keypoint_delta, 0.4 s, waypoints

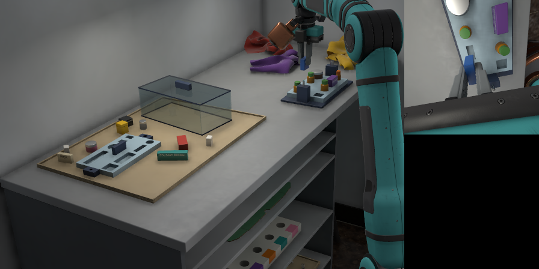R 312 616 1926, 0 100 -1, 83 0 -56, 15. Base. Camera 735, -2 41 91, 100 6 0

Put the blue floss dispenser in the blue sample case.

R499540501505500497496500503 B500500500
